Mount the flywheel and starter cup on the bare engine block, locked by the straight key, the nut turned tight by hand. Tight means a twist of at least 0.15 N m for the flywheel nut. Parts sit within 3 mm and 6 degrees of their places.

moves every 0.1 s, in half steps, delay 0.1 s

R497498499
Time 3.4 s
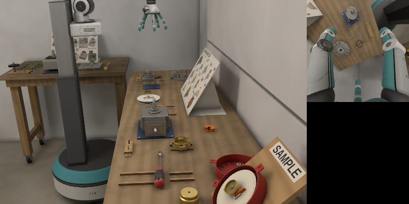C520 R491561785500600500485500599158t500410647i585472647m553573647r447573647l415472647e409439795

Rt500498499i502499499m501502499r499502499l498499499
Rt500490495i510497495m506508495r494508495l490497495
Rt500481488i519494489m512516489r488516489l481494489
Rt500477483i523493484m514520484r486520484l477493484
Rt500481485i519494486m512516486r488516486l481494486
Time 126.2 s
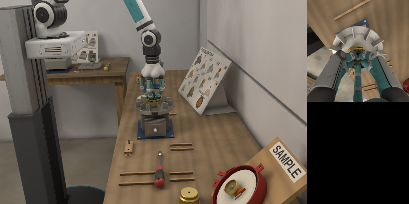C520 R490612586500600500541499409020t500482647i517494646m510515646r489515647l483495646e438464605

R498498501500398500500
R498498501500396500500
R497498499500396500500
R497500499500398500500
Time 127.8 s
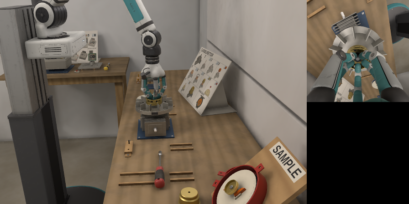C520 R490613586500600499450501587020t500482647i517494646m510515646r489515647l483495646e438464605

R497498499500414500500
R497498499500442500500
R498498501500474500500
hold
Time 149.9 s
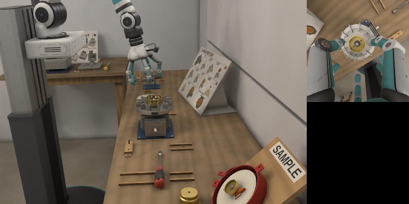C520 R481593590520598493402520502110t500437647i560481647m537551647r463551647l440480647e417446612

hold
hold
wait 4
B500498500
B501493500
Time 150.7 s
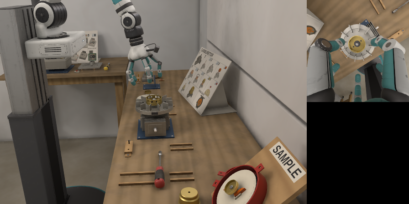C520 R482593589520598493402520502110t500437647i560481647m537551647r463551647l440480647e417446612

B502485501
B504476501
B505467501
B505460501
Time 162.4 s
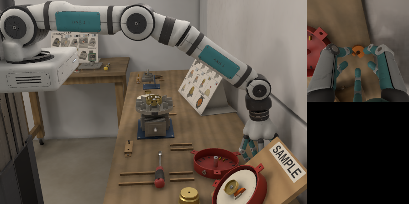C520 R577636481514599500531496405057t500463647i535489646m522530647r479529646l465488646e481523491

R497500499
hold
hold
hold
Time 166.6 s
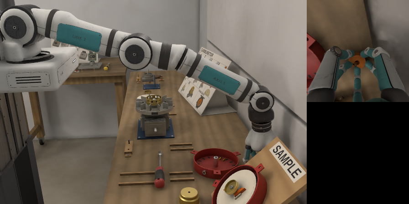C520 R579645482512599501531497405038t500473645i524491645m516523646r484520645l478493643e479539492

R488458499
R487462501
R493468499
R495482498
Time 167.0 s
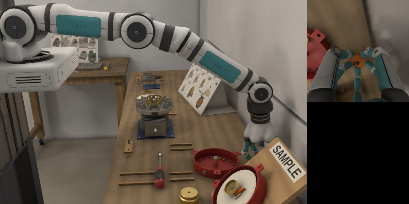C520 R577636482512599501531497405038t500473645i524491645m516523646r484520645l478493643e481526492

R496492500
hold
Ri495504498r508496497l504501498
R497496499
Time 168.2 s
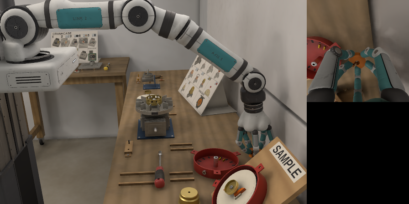C520 R574634498511599501541496409038t500473645i524492645m517523646r484521645l479494643e481515501

R474490606500482500500
R469494606500484500500
R467496605501484502500
R466500603501484502500
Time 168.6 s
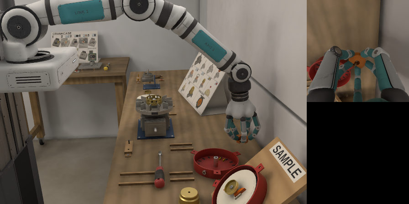C520 R568632522510599502552496415038t500473645i524492645m517523646r484521645l479493643e479509513

R465506602500484500500
R460510601500484500500
R459510602501484502500
R458514600503484501500
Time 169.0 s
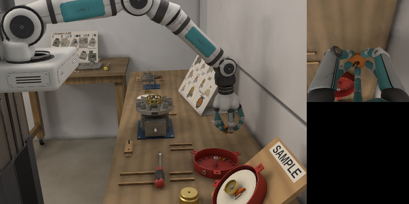C520 R559634548509600503564497423038t500473645i524492645m517523646r484521645l479493643e477508525

R459516598502486499500
R462514590500488500500
R465514577500488500500
R474522554502490499500
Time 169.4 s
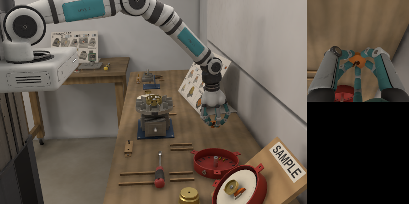C520 R552638567509600504570496429038t500473645i524492645m517523646r484521645l479493643e473510536

R485528531
R492528512501498502500i496505497m491489494r508497497
R496526502
R499518498502500499500
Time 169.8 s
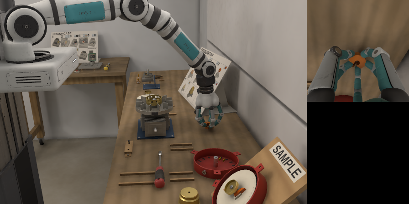C520 R549644573508600504573497431038t500473645i524492645m516523646r484521645l479493643e473516538

R498512496
hold
hold
R497498499
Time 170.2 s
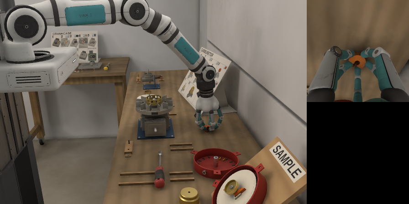C520 R549647573508600505573497431038t500473645i525493645m516523646r485521645l479493643e473517538

R497498499
Rt500505498i496503499m494492496r506497498l503500499
Rt500502499i499501499m498497498r502499499l501500499
Rt500499500i500499500m500501500r500501500l499500500
Ri501500500
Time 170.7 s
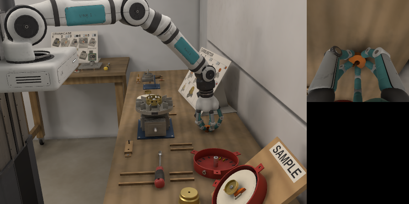C520 R549647573508600505573497431040t500472646i526493645m517524646r484521645l478494643e473517538

Rt500499500i501500500m500501500r500501500l499499500
Rt500499500i501500500r499501500l499499500
Rt500497500i503499500m501502500r498503500l497499500
Rt500493500i507497500m504506499r495507500l492497501
Rt500491501i510496501m505507500r494509501l488496503
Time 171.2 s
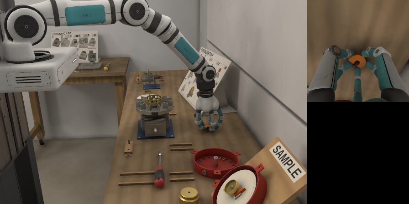C520 R549647573508600505573497431047t500468646i529492645m519526646r482525645l475492643e473517538

Rl489496503
Rt500496501i506498501m503503501l492497502
Rt500498500l495498501
hold
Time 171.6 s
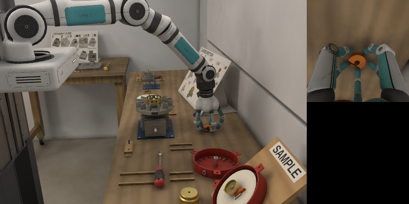C520 R549647573508600505573497431062t500461647i537488646m523532646r477531646l464488646e473517538

Rt500499500i501499500
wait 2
R499488498
R498474496
R498456495
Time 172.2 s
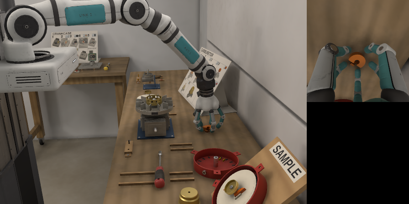C520 R549644573508600505573497431063t500460647i538488646m523532647r477531646l462488646e473515538

R496444486499500498500
R493442459501502493500
R488448431503504488500
R486456407506506480500
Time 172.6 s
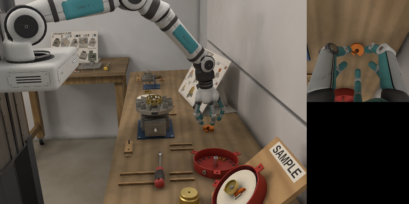C520 R548633565514599506571494430063t500460647i538488646m523532647r477531646l462488646e472499534

R485466395506508475500
R483476391504510476500
R483482391502510479500
R483486391499510487500
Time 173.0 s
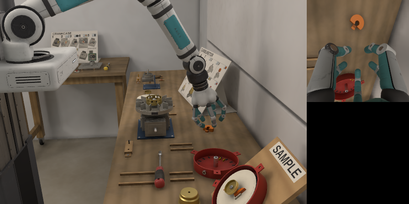C520 R545627539533594508564484425063t500460647i538488646m523532647r477531646l462488646e470484522

R485488390495512498500
R487492389493512510500
R489496389493510519500
R490502390495510522500
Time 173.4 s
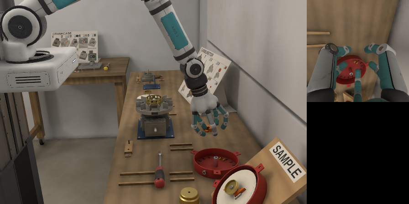C520 R543626518527596502559485421063t500460647i538488646m523532647r477531646l462488646e470480510

R488506396496508524500
R490512410497504517500
R493516431498502510500
R493520459
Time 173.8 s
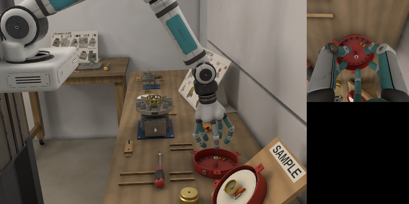C520 R541630497514599499558491419063t500460647i538488646m523532647r477531646l462488646e472484500

R497518484
R498510496
R497502499
hold
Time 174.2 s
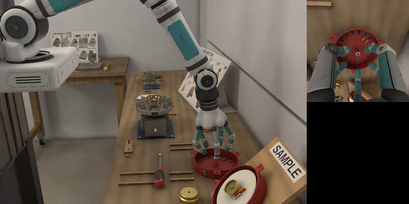C520 R541632496514599498558491419063t500460647i538488646m523532647r477531646l462488646e473486499

hold
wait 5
R499504498t500503500i497501500m498497500r502498500l502501500
R502512499t500507500i494502500m496495500r504495500l506502500
R502522499502502499500t500510500i491503500m494492500r505493500l509503500
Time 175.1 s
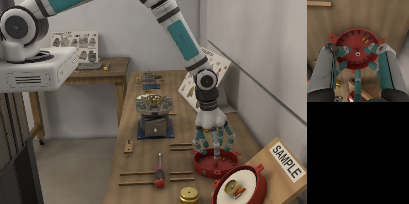C520 R541633496514599498558491419060t500462647i537488646m523531647r478531646l463488646e474487499

R503530501t500511500i490503500m493491500r506491500l511503500
R502532499t500511500i489504500m493491500r506491500l511503500
R502526499t500505500i496502500m497496500r503497500l504501500
R501520497t500504500i495502500m497496500r503497500l504502500
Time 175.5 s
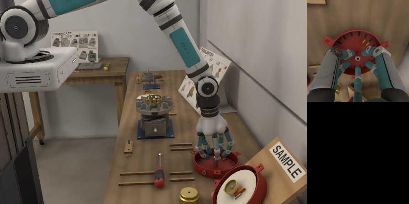C520 R542639496514599499557491418036t500475647i526492647m515521647r484521646l475492647e476493499

R499514498t500502499i497501499m498497499r502498499l503501499
R499506498t500507497i490503496m494491495r506492496l510503496
Rt500501500i498500500m500499500r501499500l502500500
Rt500503499i496501499m497496498r502497499l504501499
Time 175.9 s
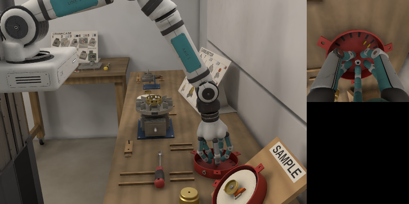C520 R542642496514599499557491418024t500480645i520494645m511515644r488517644l481494645e477495499

Rt500497501i503499502m502504502r498502502l497499502
Rt500499501i501500501m501501501l498500501
Rt500502501i498501501m499499501r501499501l501501501
Rm498498501r502497501l503501501
Rt500505500i496501500m498497500
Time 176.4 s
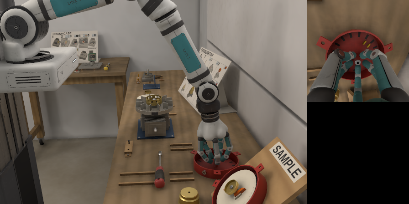C520 R542642496514599499557491418023t500481646i519494646m511516646r488517646l481494646e477495499

Rt500505500i496501500m498497500r503496500l504501500
Ri496501500m497496500r503496500l505502500
Rt500505500i496501500r503496500l505502500
Rt500505500i495501500m497496500r503496500l505502500
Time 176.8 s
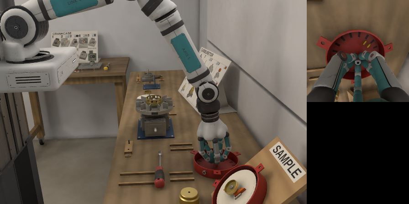C520 R542642496514599499557491418013t500486647i514495647m509512647r491512647l485495647e477495499

Rt500499500i495502500m497496500r503495500l501500500
Rt500503498i496501498m497496498r503496497l505501497
Rt500510494i488504492m493490492r508489491l514504491
Rt500516490i481506486m488484486r513483485l522507485
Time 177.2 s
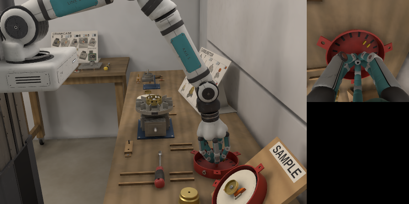C520 R542642496514599499557491418010t500487646i513496646m508510646r492511646l487496646e477495499

Rt500517490i479507485m487483485r514482485l523507485
Rr513482486l522506486
Rt500515491
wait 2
R505496496500498500500
R511496491500494500500
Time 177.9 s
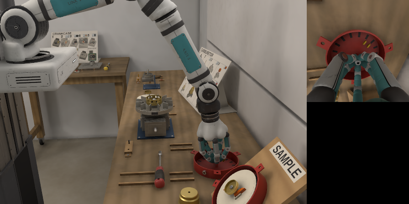C520 R542642496514599499557491419009t500487646i512496646m507510646r492510646l487496646e477495498

R520496482500492500500
R526496475500490500500
R528496474502488499500
R529496476501488497500
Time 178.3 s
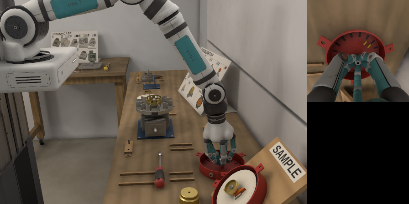C520 R549642491514599501564492424009t500487646i512496646m507510646r492510646l487496646e478499495

R530496475499488498500
R530496475500486500500
R528496474500488500500r514483486l522505486
R526496475499488498500
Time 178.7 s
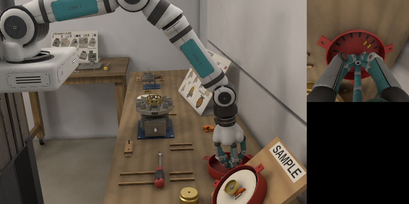C520 R555642486513599502570492429009t500487646i512496646m507510646r492510646l487496646e479504492

R520496482499490498500
R514496487
R506496493500498500500
hold
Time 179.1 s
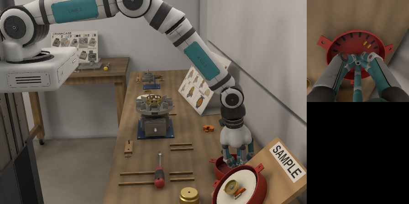C520 R558642483513599502574491433009t500487646i512496646m507510646r492510646l487496646e479507491

hold
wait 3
R500496500
hold
hold
